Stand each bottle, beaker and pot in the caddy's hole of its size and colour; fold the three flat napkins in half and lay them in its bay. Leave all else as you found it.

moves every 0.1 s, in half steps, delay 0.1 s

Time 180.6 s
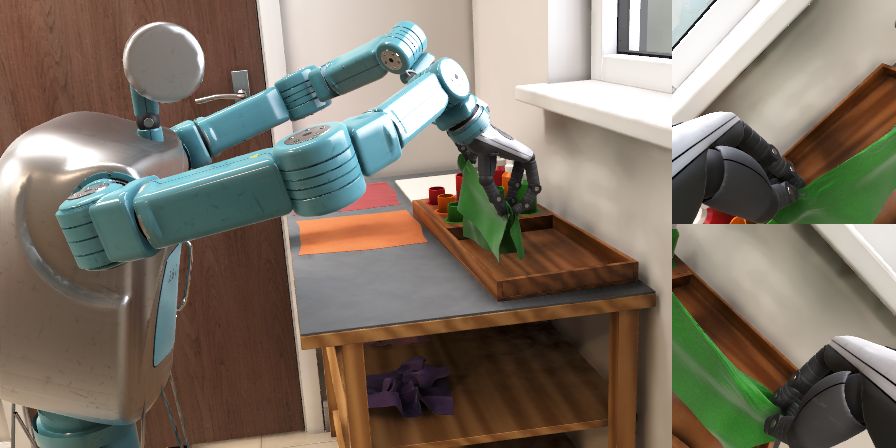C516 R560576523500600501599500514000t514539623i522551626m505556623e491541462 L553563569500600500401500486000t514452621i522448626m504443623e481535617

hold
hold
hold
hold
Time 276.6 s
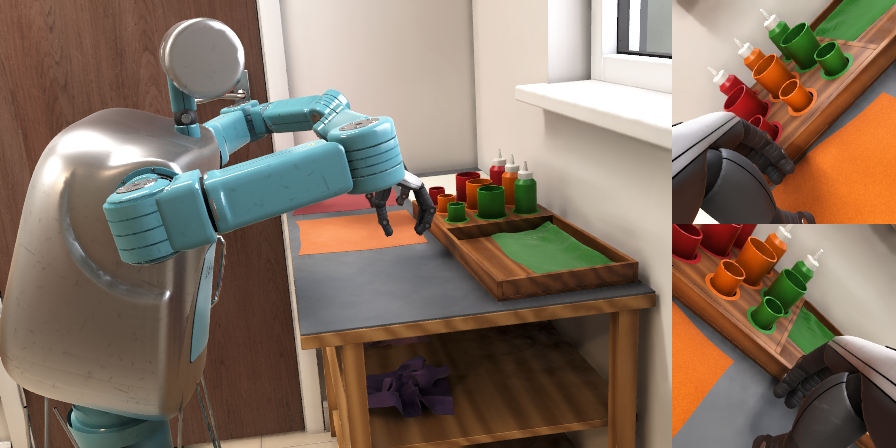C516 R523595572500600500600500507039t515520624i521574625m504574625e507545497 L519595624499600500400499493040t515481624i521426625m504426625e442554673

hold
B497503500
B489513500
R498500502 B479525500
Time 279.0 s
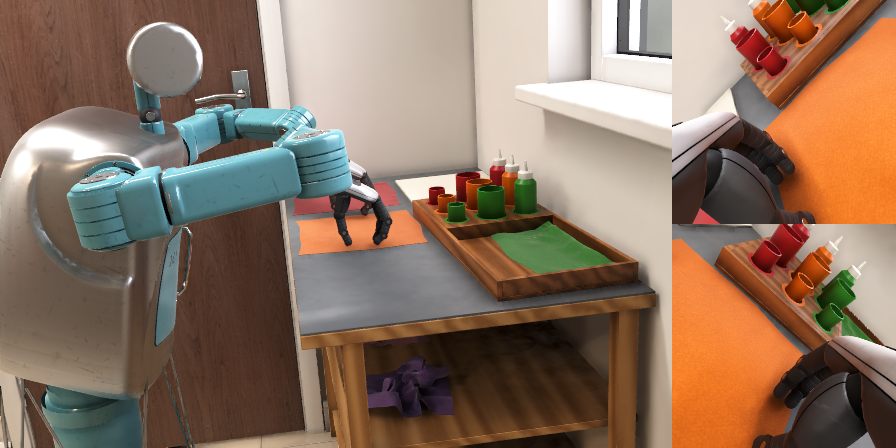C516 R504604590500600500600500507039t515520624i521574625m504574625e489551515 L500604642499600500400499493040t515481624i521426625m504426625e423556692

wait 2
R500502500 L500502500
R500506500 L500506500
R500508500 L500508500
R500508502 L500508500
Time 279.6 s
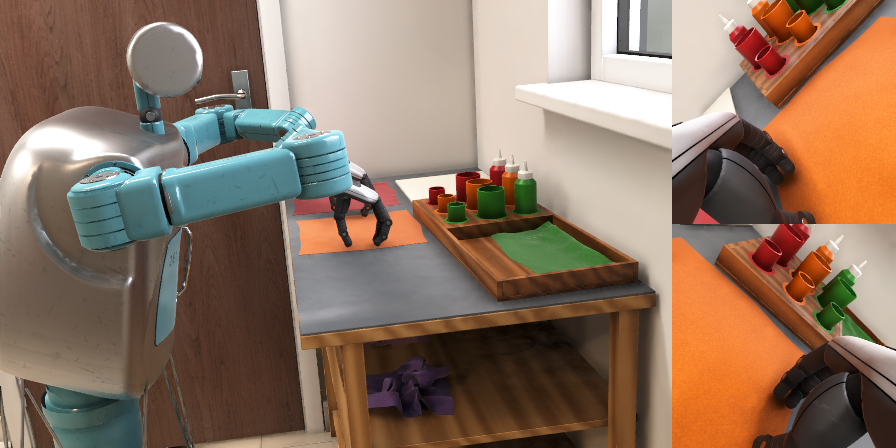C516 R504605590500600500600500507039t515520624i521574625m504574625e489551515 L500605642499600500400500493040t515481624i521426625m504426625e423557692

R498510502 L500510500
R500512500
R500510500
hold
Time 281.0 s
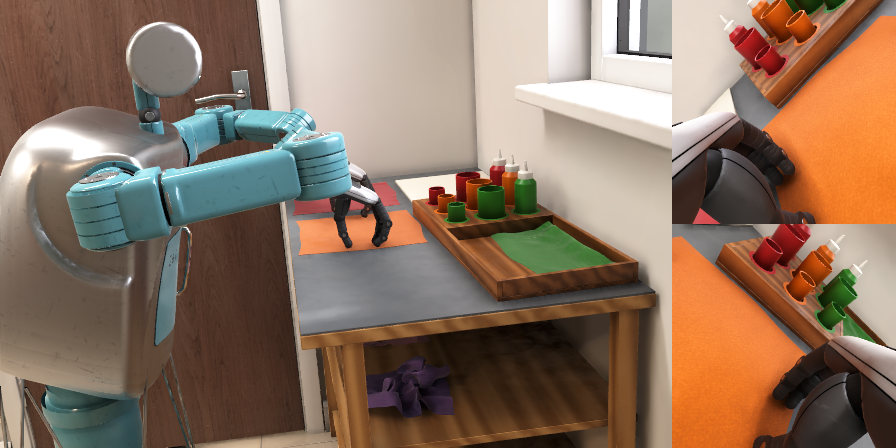C516 R504605590500600500600500507036t515520624i521570625m504573625e489551515 L500605642500600500400500493038t515481624i521429625m504427625e423557692

R500510500i500495500m500502500 Li500504500m500501500
Rt501500500i500495500 Lt500494500i500504500
Ri500494500m500501500 Lt500494500i500504500
Ri500493500 Lt500497500i500504500
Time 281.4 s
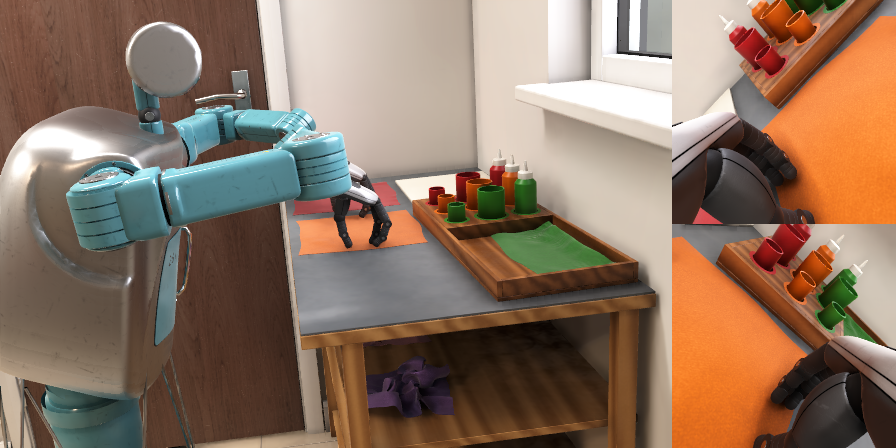C516 R504605590500600500600500507035t515520624i521567626m504574625e489551515 L500605642500600500400500493033t515478625i521433625m504427625e423557692

Rt501507499i500495498m500498499 Lt501499499i500504500m500501500
R498510500t502520496i499487496m500493499 Li500504500
Rt503531491i499480492m500489497 L500508502i500505500
Rt503533488i499482492m500490497 Lt500499500i500505500
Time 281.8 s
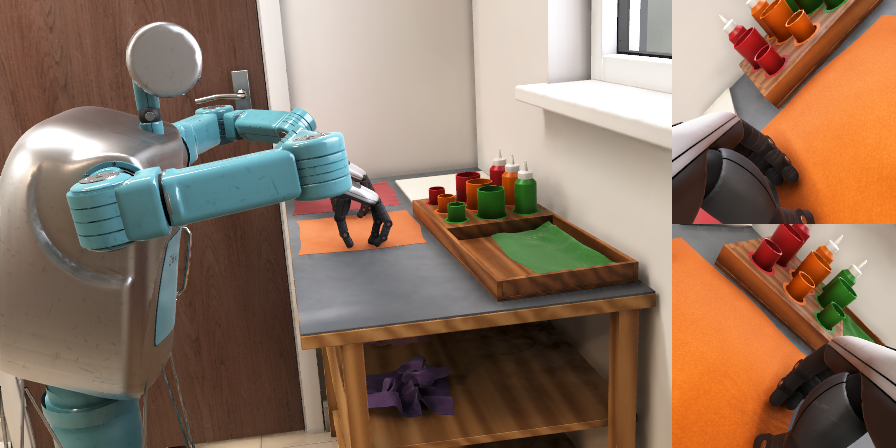C516 R504605590500600500600500507011t516534622i520553622m504568624e489552515 L500605642500600500400500493030t515478624i521437626m504428625e423557692

Rt502523491i499487495m500490498 L498510500i500506500
R498506500t502515494 L496510500t500493499i500505498m500503499
R498506500500500502500t503514494i500487495m501495499 Lt502480495i499513495m500508498
R500508500t503516493i501485494m501495499 Lt503469490i498521491m501512497
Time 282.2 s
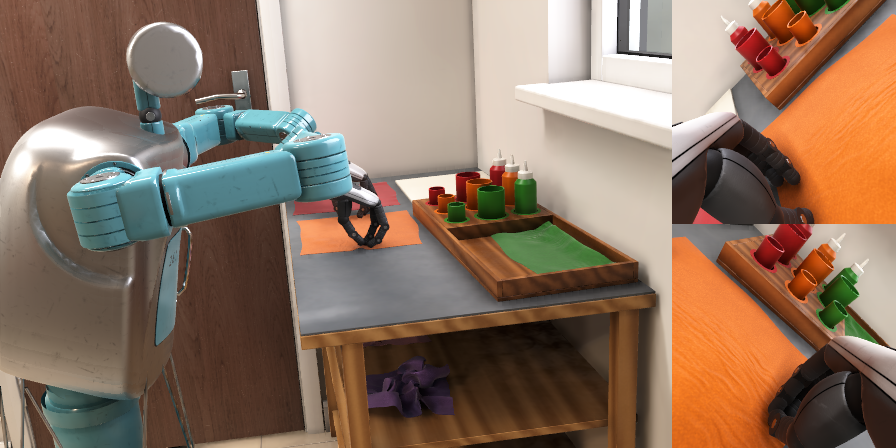C516 R504605590500600500600500507000t515544619i519552622m504558622e489552515 L501605642501600500400501493019t516470623i521442625m504431624e423557692

Rt503517492i500483493m500496499 Lt503472489i498520491m501511497
R498510500t504518492m500496500 Lt499509504i501490504m500497502
R500500500500500500500t505519492i501483493m500497500 L500500500500500500500t500509505
Rt504519491i498483492m500497499 Lt500506504i504491503
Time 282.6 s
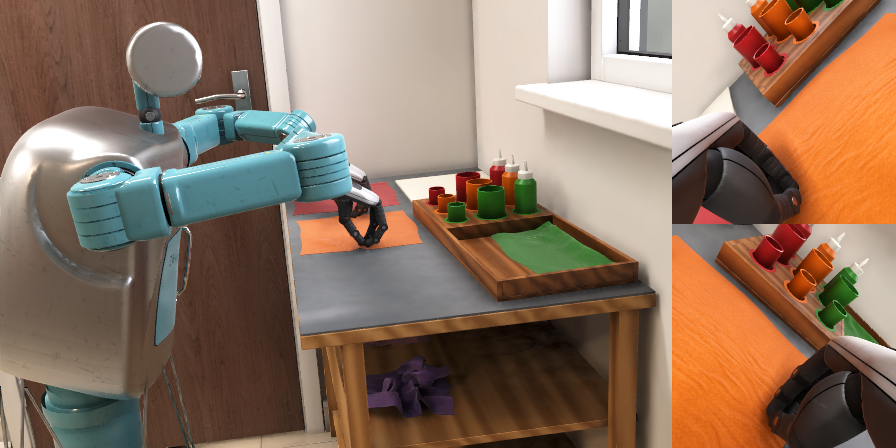C516 R504605589500600501600500507000t514545620i521550623m505554622e489552515 L500605642500600500400500493008t515464623i519446624m504436624e423557692

Rt504520491i498481492m500496499 Lt500499501
Ri498480491 Lt500497501
Rt505521490m500496499 Lt500496500
Rt505522489i498479490m500495499 Lt500496500
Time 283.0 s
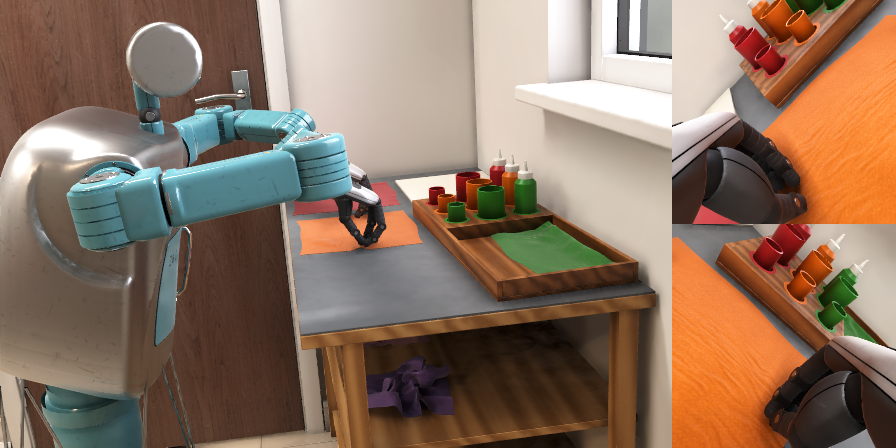C516 R504605590500600501600500507000t513545620i521549624m504553622e489552515 L500605642500600500400500493012t515464625i521441625m504432625e423557692

R500506502 L502508502t500494500
R500508502t506522489
Ri497479490m501494498 Lt500493499
R500510500 Lt500491499
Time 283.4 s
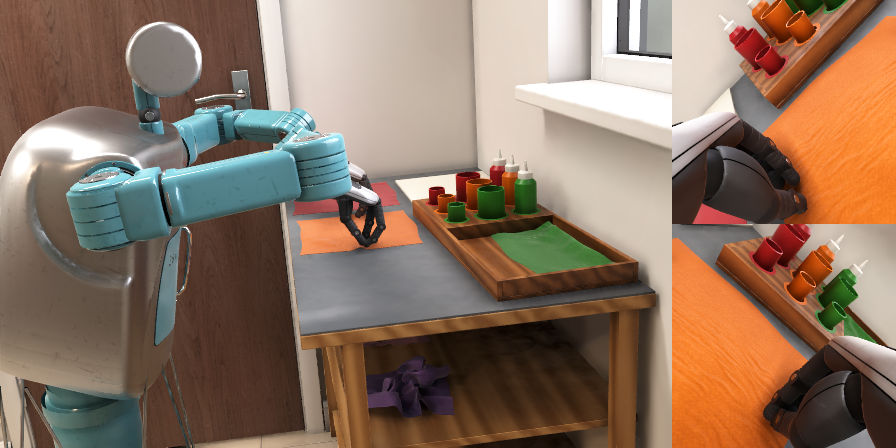C516 R504605590501600501600499507000t512546621i521547624m504552623e489552515 L500604642500600500400500493012t515462626i521440625m504431626e423557692

Rt507523488
Rt507524488i497480489m500493497
Lt501483494i499509498m500507499
R502502502500500500500t507524488 L502502502500500500500t503470487i499517494m500511496
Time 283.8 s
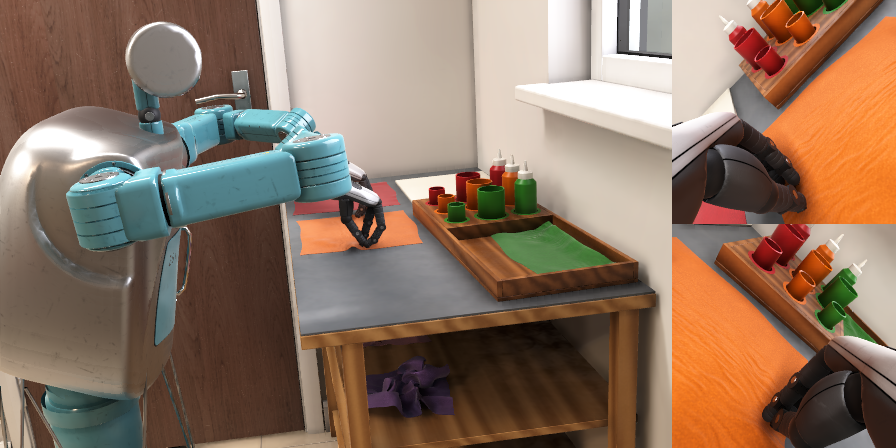C516 R504605590501600501600499506000t512546621i521545624m504552623e489552515 L500604642500600500400500493008t515460626i521442625m504433625e423557692

Rt507525487 Lt505460480i499522490m500514495
R500502500m500493496 Lt505468484i499520491
Lt506472485
Ri497481489m501492496 Li500520491m501505498
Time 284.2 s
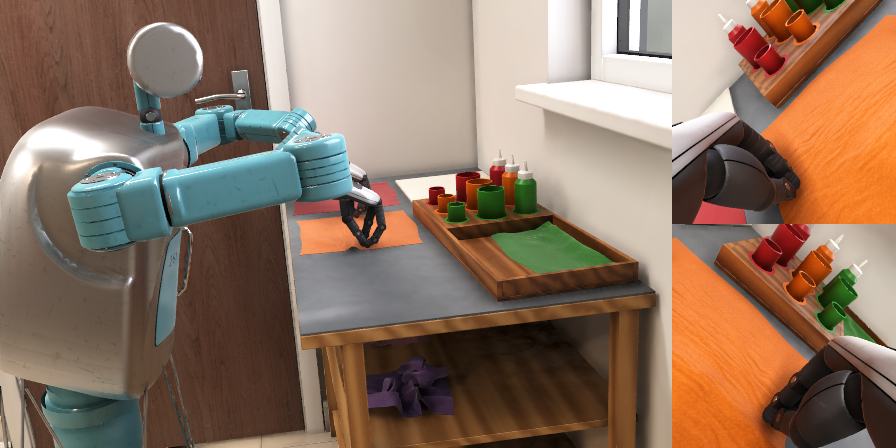C516 R505605590501600501600499506000t512547621i521545624m504552623e489552515 L500605642500600500400500493000t512448622i520444625m504441623e423557692

Lt507473485i499521490m501506498
R500504500 L500504500i499520491
R500506500t507524488 L500508500t506484489i498512494m501506498
R500508500 L500510500t504493494i499505498m500504499
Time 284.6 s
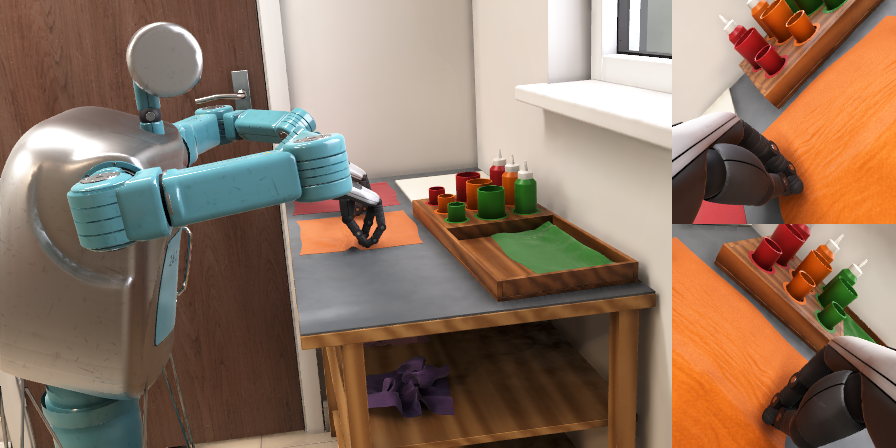C516 R505605590501600501600499506000t512547621i521543623m504552623e489552515 L500605642500600500400500493000t511444621i520451623m504439624e423557692

L500510500t506483491i500509496m500506498
L500510500t508475488i500513493m501509497
Rt507524487 Lt507476488
Li498512494
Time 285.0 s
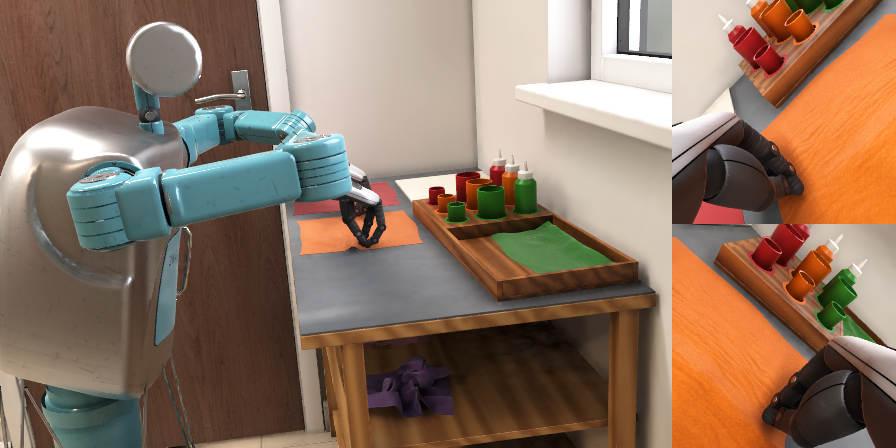C516 R505605590501600501600499506000t512547621i521543623m504552623e489552515 L500605642501600500400501493000t512443620i521453622m504439623e423557692

Lt506478487i498511494
hold
hold
R500506502 L500506500t506479488i497510495
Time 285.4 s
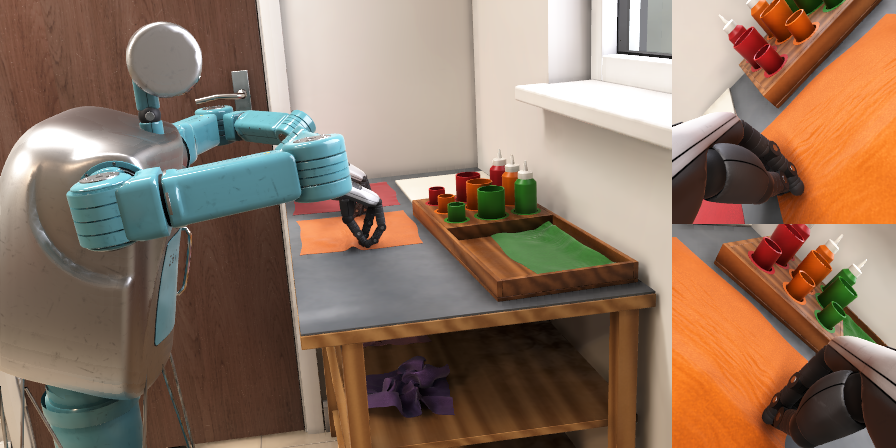C516 R505605590501600501600499506000t512547621i521543623m504552623e489552515 L500605642501600500400501493000t514441620i523454621m504439623e423557692

R500500502500500502500 L500500500
R498492500 L498492500498500504500
R498484500500498502500 L498484500i496508496
R498478500498498502500 L500480500t503485491
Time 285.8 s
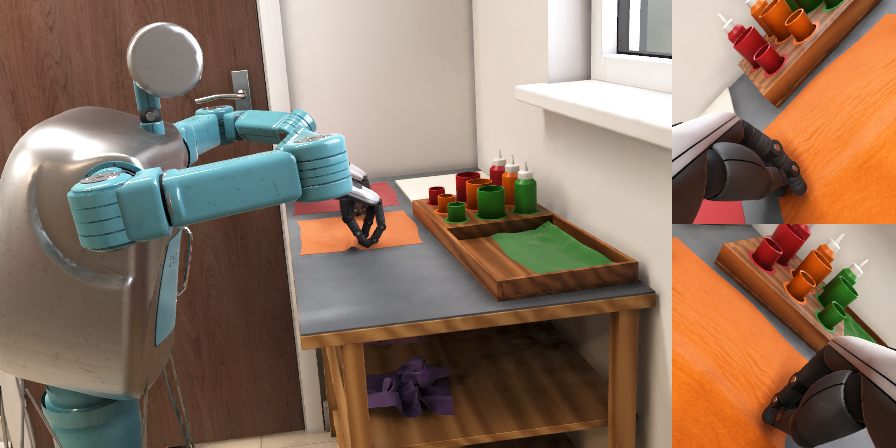C516 R504604590500600501600500507000t512547621i521543623m504553624e489551515 L500604642499600500400499493000t516436618i524455621m504442623e423557692

R500480500498500502500t507521489i497485491m500493496 L500482500500500502500t503488493i496507497m500505498
R500486500t505503498i500503501m500504500 L502486500t501508503i497496501m500496501
R500492500500500502500t503479503i501524504m500515501 Lt500536507i500479503m500485502
Rt502468504i502532503m499527502 L500498500t498550507i500470502m500480502
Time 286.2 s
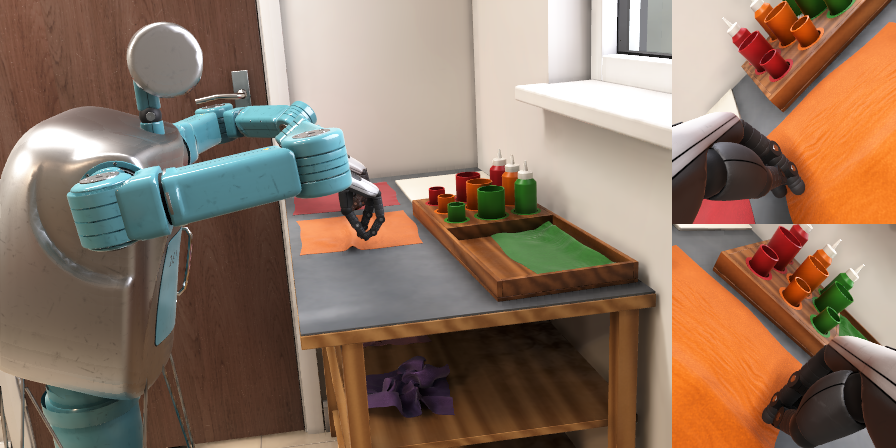C516 R504601590499600500600501507000t512547621i522547625m504555624e489550515 L500601642498600500400498493000t514436618i522451622m503441623e424556692

Rt502470503i502529501m500523501 Lt498548509i501471502
Rt500480500i500518499 L500500500t502532504i500478501m501488501
Ri499508499 Lt502513500i499492500
Rt501496500i498503499m500501500
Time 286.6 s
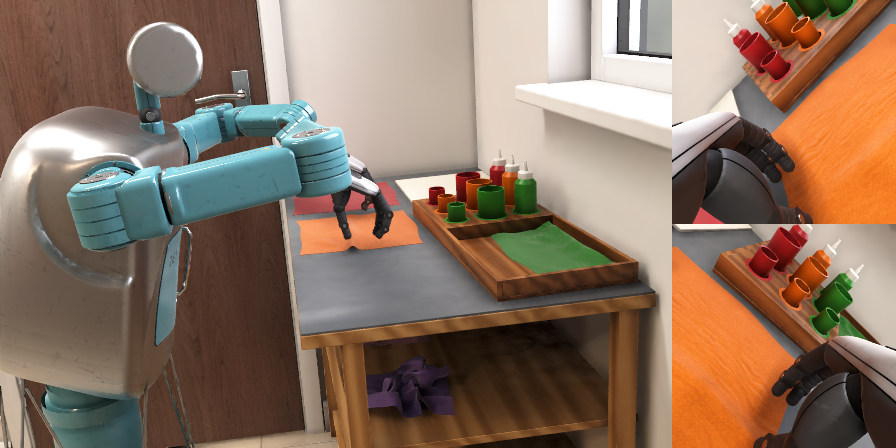C516 R504600590498600500600502507049t514515624i523579626m504580625e489550515 L500601642498600500400498493047t513483626i523421624m504421625e424556692

hold
Lt501501499i499500501
hold
hold
R498500500
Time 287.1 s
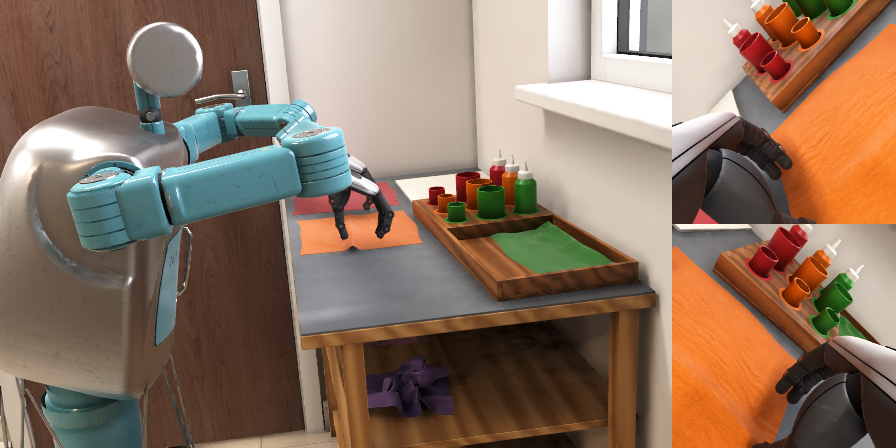C516 R504600590498600500600502507052t515513624i521580625m504581625e489550515 L500601642498600500400498493052t515487624i521420625m504420625e424556692

L498498500
R496500498500500498500
hold
L500502498
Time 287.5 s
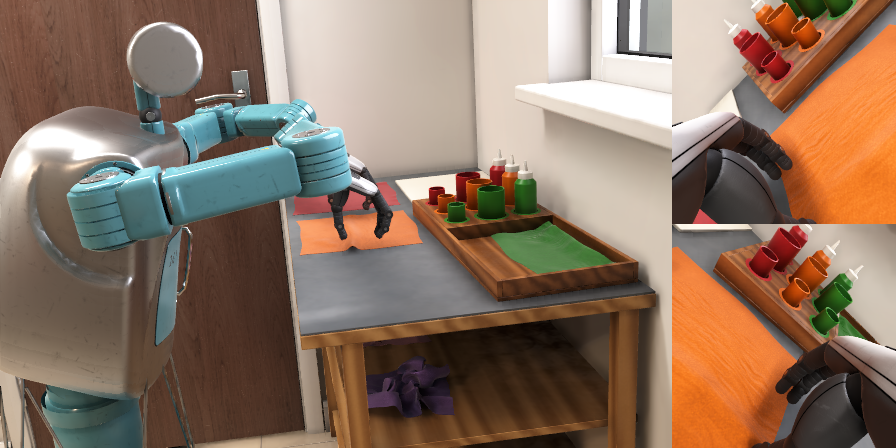C516 R503600590499600500600501507052t515513624i521580625m504581625e489550515 L500600642498600500400498493052t515487624i521420625m504420625e424556692

R500504500 L500504498
R500506500
R498506500 L498504500
R498504500 L498506500
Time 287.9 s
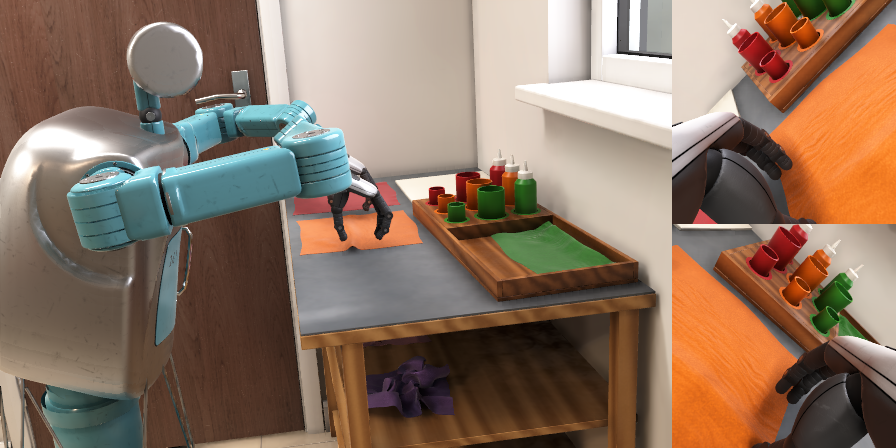C516 R503601590499600500600501507052t515513624i521580625m504581625e489550515 L500601642498600500400498493052t515487624i521420625m504420625e424556692

R500506500 L500506500
R500506500 L502506500
R500506500 L500506500
R500506500 L500506500
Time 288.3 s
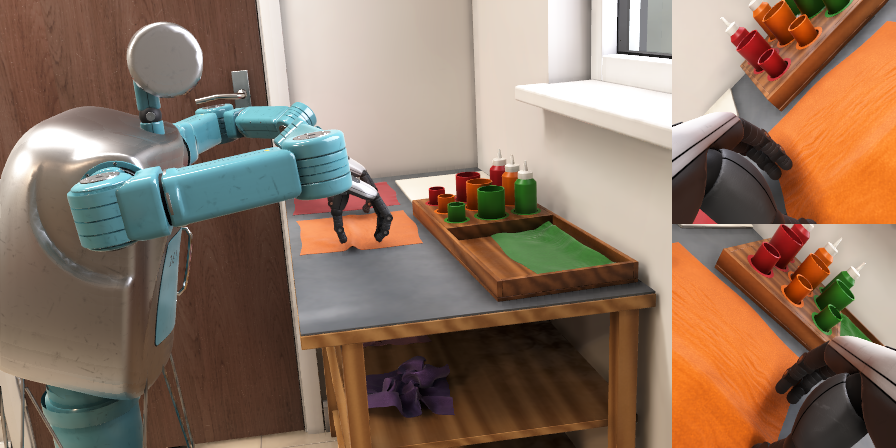C516 R503602590499600500600501507052t515513624i521580625m504581625e489551515 L500602642498600500400498493052t515487624i521420625m504420625e424556692

R500506500 L500506500
R500504500 L500506500
R500504500
hold
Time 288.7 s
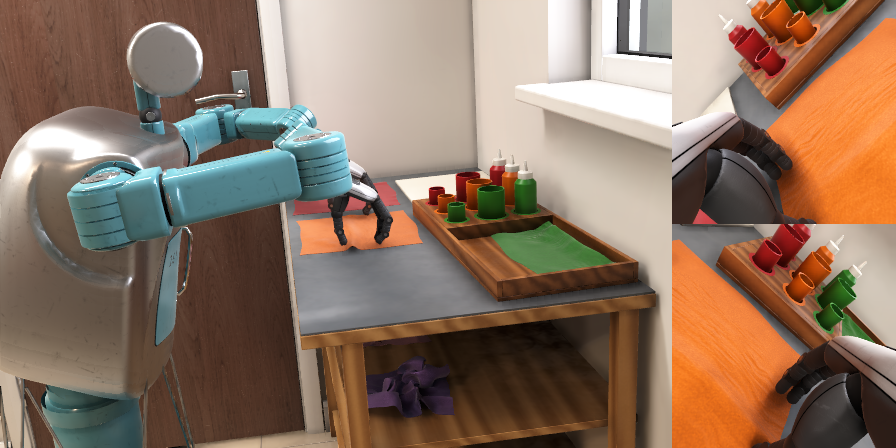C516 R503603590499600500600501507052t515513624i521580625m504581625e489551515 L500603642498600500400498493052t515487624i521420625m504420625e423557692

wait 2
R500502500 L500502500
R500504500 L500504500
R500506500 L500506500
R500506500 L500508500
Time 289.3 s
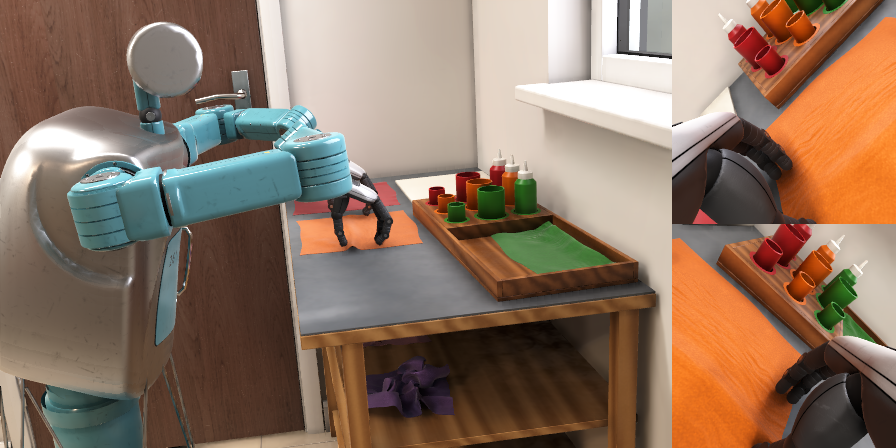C516 R503604590499600500600501507052t515513624i521580625m504581625e489552515 L500604642498600500400498493052t515487624i521420625m504420625e423557692

R500506500 L500508500
R500508500 L500506500
R500508500 L500508500
hold
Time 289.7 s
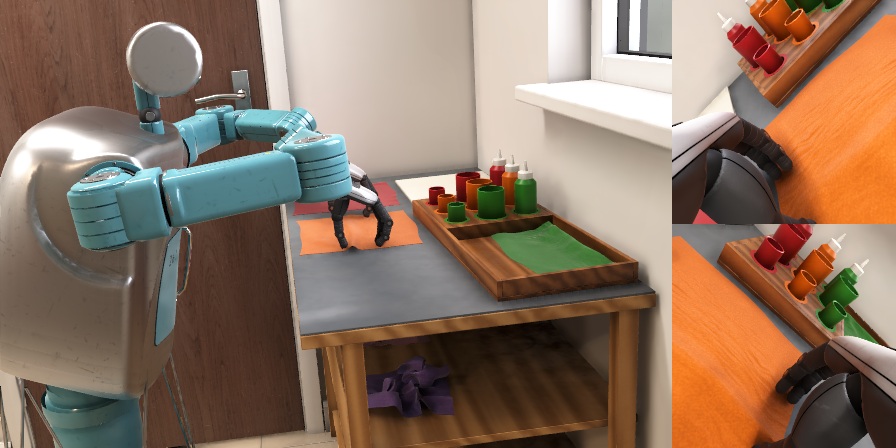C516 R503605590500600500600500507052t515513624i521580625m504581625e489552515 L500605642499600500400499493052t515487624i521420625m504420625e423557692

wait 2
Rt501501500 Li500499500
L500508500
Li501499500
hold
Rm501499501 Li501498500
Lm499499501
hold
L498508500i500498501
R498506502t500502500
R496506500 L496508500
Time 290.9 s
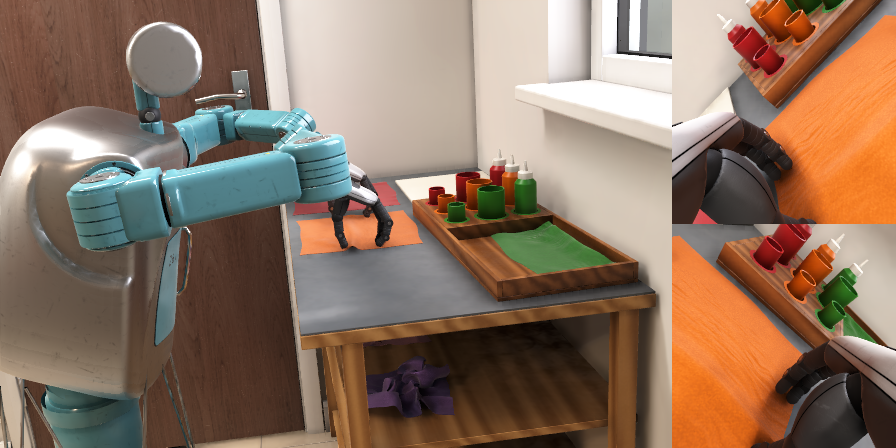C516 R503605590500600500600500507052t515513624i521580625m504580625e489552515 L500605642499600500400499493052t515487624i521419626m504420625e423557692

R494506501 L494508501m500499501
R492506501 L492508501
R490506501 L490508501
R488508501t500499500 L490508501i500501500
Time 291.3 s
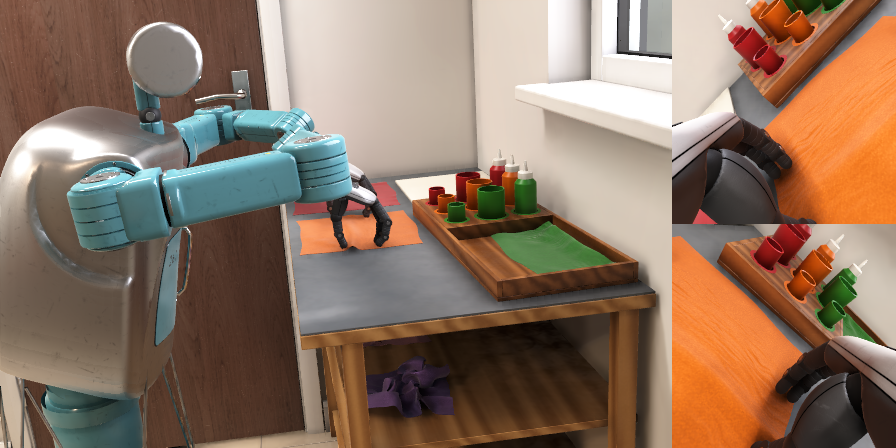C516 R502605589500600500600500507052t515514624i521580625m504584626e489552515 L499604642500600500400500493055t515487624i521418626m504416626e422557692

R488506501m500496500 L490510501m500503500
R488506501m500494499 L490510501i500502499
R490508501m500492499 L488508501m501506499
R490506499 L488508501m501508499
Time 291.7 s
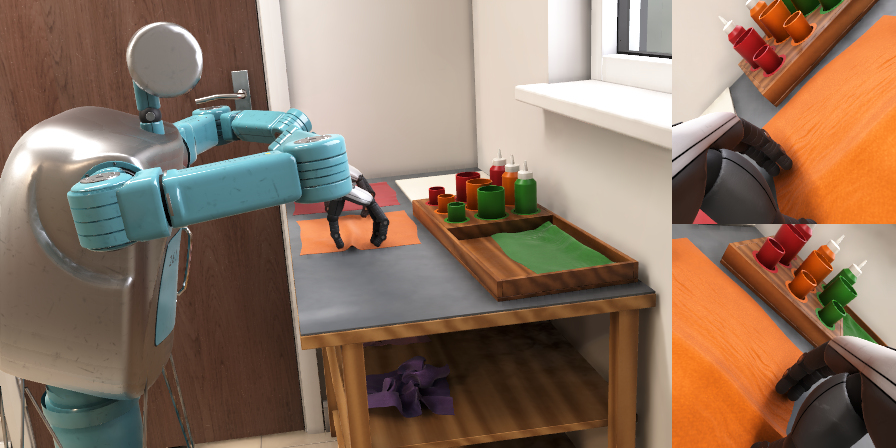C516 R501605590500600500600500507051t515515624i521580625m504582625e489552516 L497605642500600500400500493055t515487624i521420625m504415626e421557692

R488506499m500493499 L488508499m500509499
R490506499t500498500m500494499 L490508499m500509499
R492506501 L490508499m500509499
R494506501m499498500
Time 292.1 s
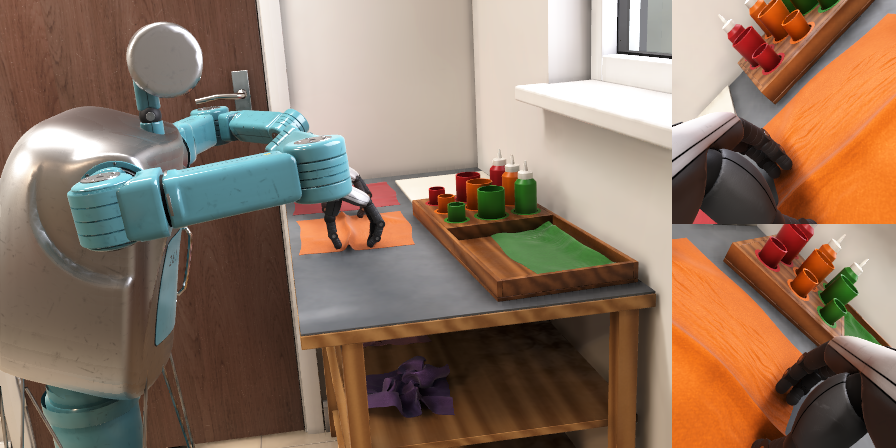C516 R499605589500600500600500507047t515516624i521582625m504576624e489552516 L496605642500600500400500493052t515487624i521419625m504420625e420557693

Rt500495501m500502501 Lm500507500
Rt500495501i500498500m500504501
Rt500494500
Rt500493500i500498500m500504500 Li500501501m500501500
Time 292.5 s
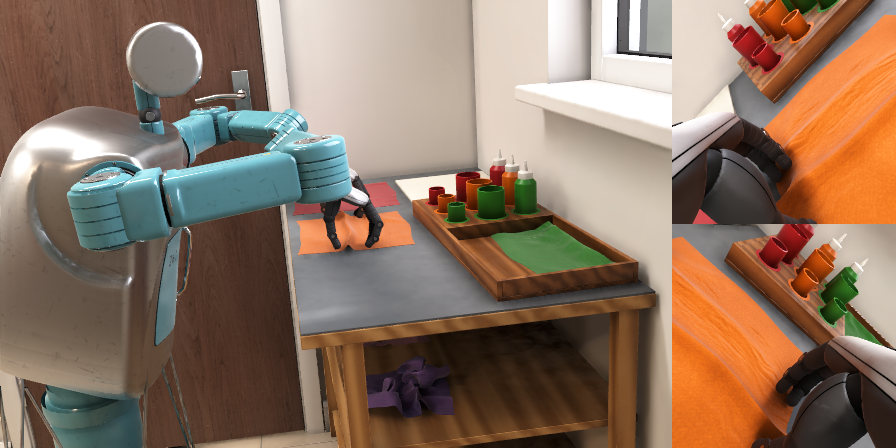C516 R499605589499600500600501507048t515516624i521581625m504578625e489552516 L496605642499600500400499493051t515487624i521419625m504424625e420557693

Rt500493500m500504500 Lm500500501
Rm500505501 Li500502501m499499501
hold
Rt500499500i500497500m500501501 Lt500498500m500503500
Rt500505500i500495500m500496501 Lt500495500i500505500m500506500
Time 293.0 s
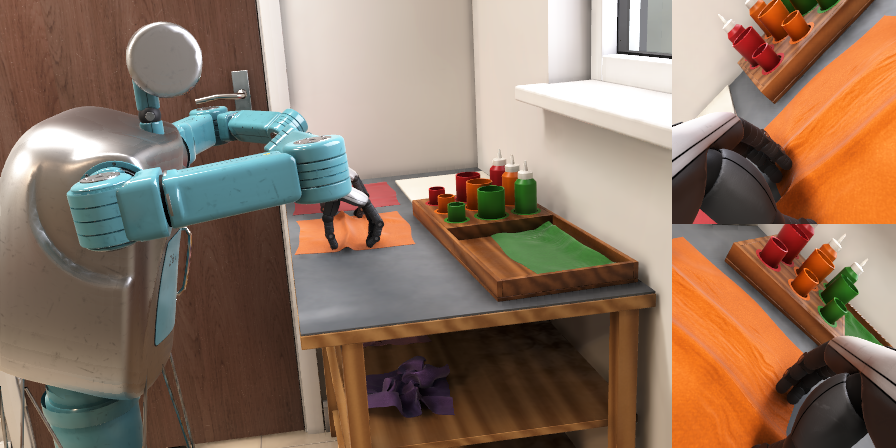C516 R499605589500600500600500507053t515512624i521580625m504580625e489553516 L496604642500600500400500493050t515486624i521419626m504424626e420557693

L498508500500500502500
Ri500495500m500495500 Lt500495500
Rt500505500i500495500m500495500 Lt500496500i500506499m500500499
Ri500495500m500499500 Lt500496500i500507499
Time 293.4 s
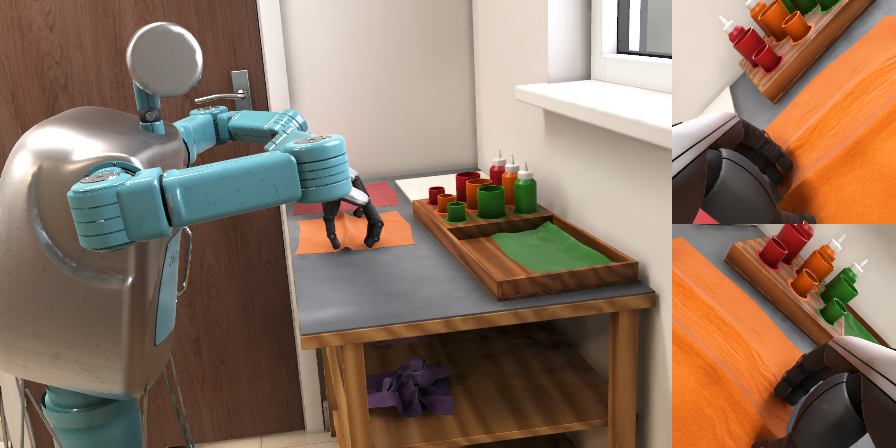C516 R499605590500600500600500507045t515516624i521574625m504578625e489552516 L496605642500600500400500493042t515481624i521422626m504426625e420557693

Rt500505500i500495500 Lt500496500
Rt500505500i500495500 Lt500496500i500501500
Ri500495500m500499500 Lt500496500
Rt500505500i500494500 Lt500496500
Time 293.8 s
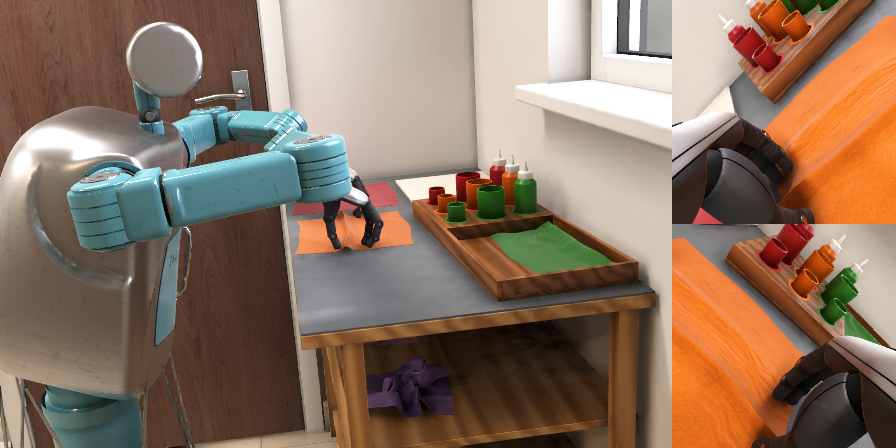C516 R499605590500600500600500507042t515518625i521571626m504579625e489552516 L496605642500600500400500493038t515477624i521422626m504425625e420557693

Rt500505500 Lt500496500i500501500
Rt500505500i500499500 Lt500496500
Rt500505500i500499499 L498506500t500496500
Rt500505500 Lt500496500i500501500
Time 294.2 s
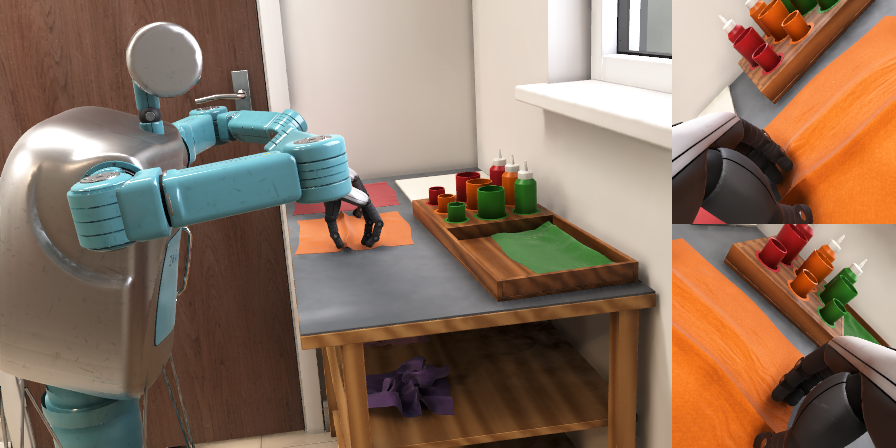C516 R499605590500600500600500507036t515523625i521571626m504578625e489552516 L495605642500600500400500493035t515473625i521421626m504425625e420557693

R500506498t500506500 Lt500496500
Rt500506500 Lt500496500i500501500
Rt500507499 Lt500496500
R502506500i500498500m500498500 L500506502t500495500i500501500
Rt501519495i500489498m500493499 Li500501500
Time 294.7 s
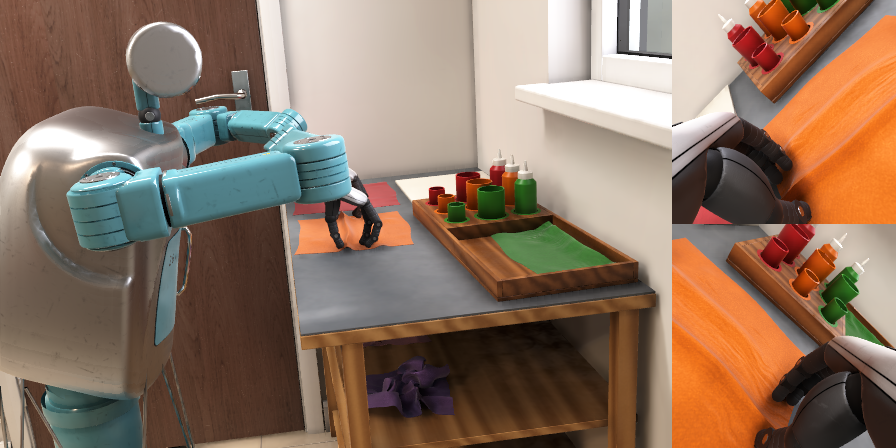C516 R498605590499600500600501507032t515527625i521569625m504578625e489552516 L495604642499600500400499493033t515471625i521420626m504425625e420557693

Rt503529489i499482495m500489498 Lt500496499i500502500
Rt503530487i499481493m500487497 Lt501483494i500511498m500505499
Ri499486495m500489498 Lt503471488i500519496m500509498
Ri500487495 Lt503470486i500523495m500511497
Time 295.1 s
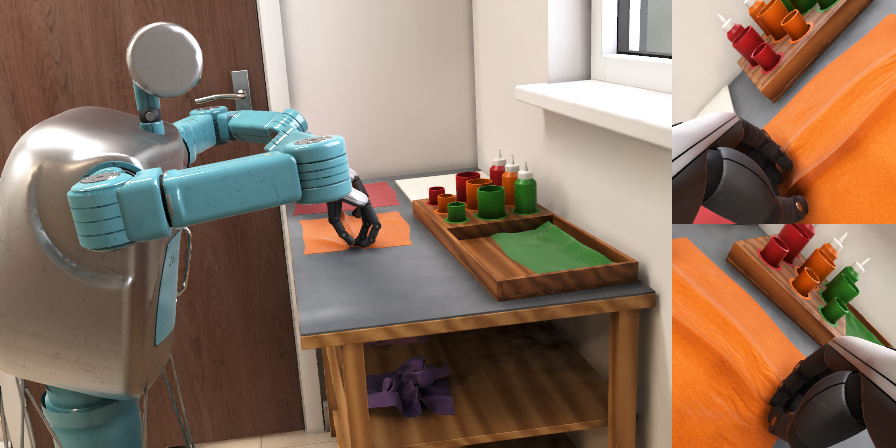C516 R499605589499600500600501507001t516546619i520559623m504566623e489553516 L495605642499600500400499493012t516456620i521428624m504430624e420557693

Rt503516493i500486495m500496499 Lt502481490m500508498
Rt503517492i500484494m500496499 Lt501489496i500511498m500506499
Rt503517492i499483494m500496499 Lt501491496i499511497
Rt503518491i499482493m500496499 Lt501490495i499513496m501505499
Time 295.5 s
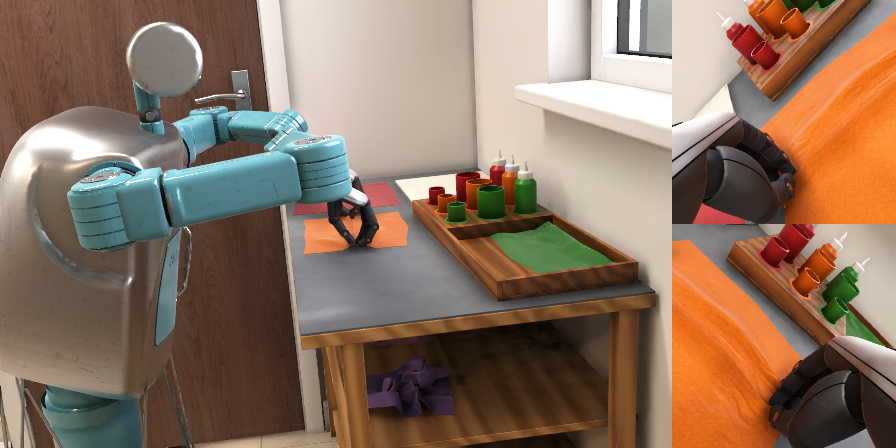C516 R499605590499600500600501507000t516547619i521559624m504562622e489553516 L495605642499600500400499493000t517445617i521435624m504437622e420557693

Rt503519491i499481493m501496499 Lt501488494i499514495m501505499
hold
Rt503520490i499480492 Li499515495m500505499
Rm500497499 Lt502490495i499516495
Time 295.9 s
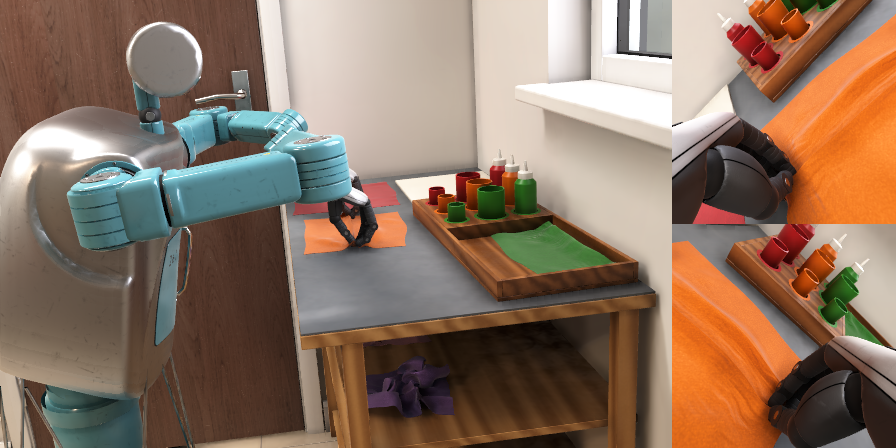C516 R499605590499600500600501507000t516548620i521559625m505560622e489552516 L495605642499600500400499493000t517441615i521434624m504439623e420557693

Rt503520489i499479491 Lm500506498
L500504500t502490495i500517494
Rt503520489m500496499 Lt502489495m501506498
Ri492488494 Li499519493
Ri492489495 Lt502491495m500504499
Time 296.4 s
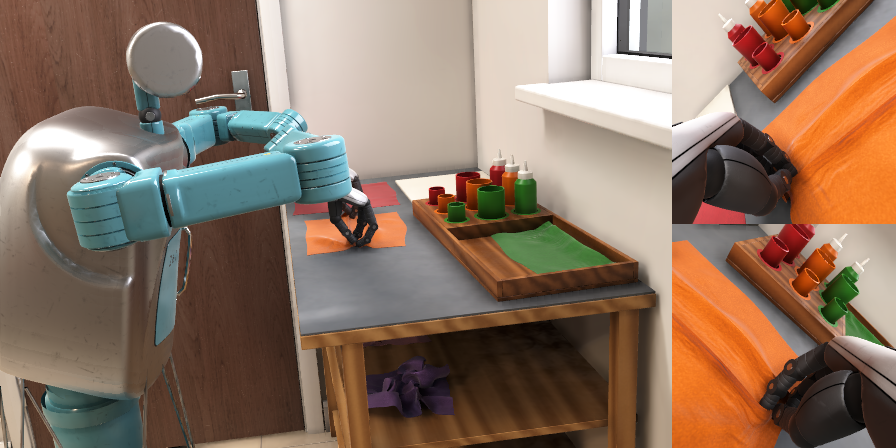C516 R499605590499600500600501507000t514551619i528551623m505561623e489553516 L495605642499600500400499493000t517439616i522434625m504442622e419557693

Rt505518491i494487494m500494498 Lt502490494i498520493m500505498
Rt506516492i497485493
Ri497485493m500492497
Lt502490494
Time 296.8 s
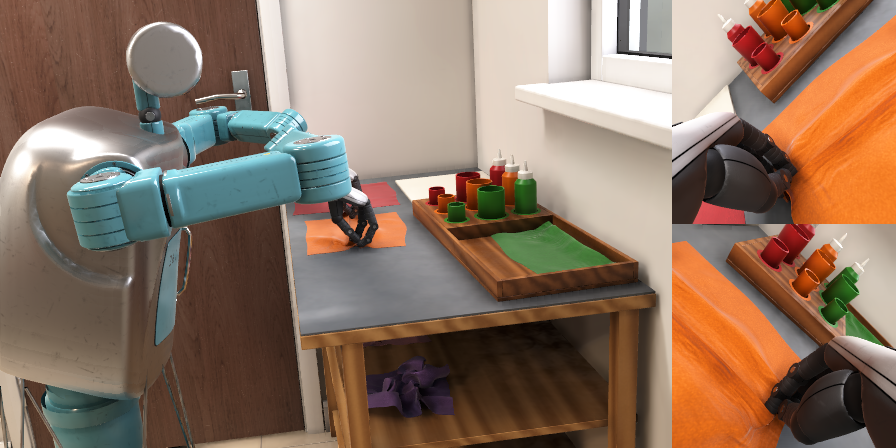C516 R499605590499600500600501507000t512557617i521550623m504563624e489553516 L495605642499600500400499493000t516439616i521436624m504444622e420557693

Ri500487494 Lt502489493m500504498
Li499518493
Rm501490496
Rt505513492
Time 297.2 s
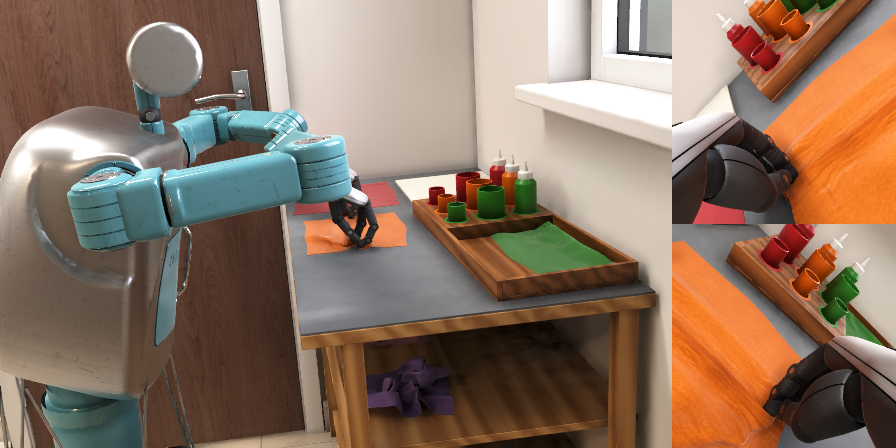C516 R499605590499600500600501507000t514557617i525547622m504563624e489553516 L495605642499600500400499493000t516439616i522436624m504444622e420557693

Ri495492495
hold
Ri496491495
Ri498488494
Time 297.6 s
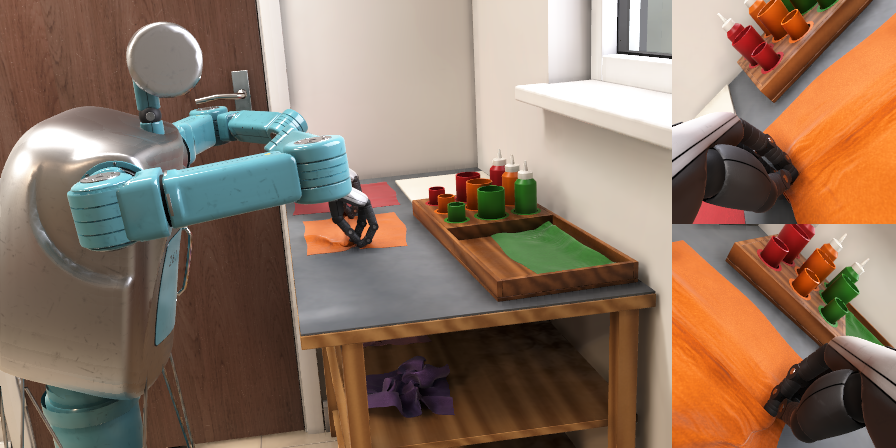C516 R499605590499600500600501507000t513557617i522548622m504563624e489553516 L495605642499600500400499493000t516439616i522436624m504444622e420557693

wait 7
R500500498 L500502500
R500496498 L500498500
R502490498 L500490500
R502482498 L500482500
